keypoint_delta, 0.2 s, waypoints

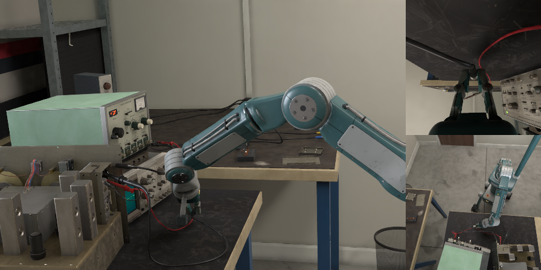R -61 572 1435, 10 81 58, -99 3 14, 12. Base. Camera 1476, -2 25 97, 100 6 0

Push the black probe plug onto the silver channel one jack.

R506495508468506499491505490 B500500500
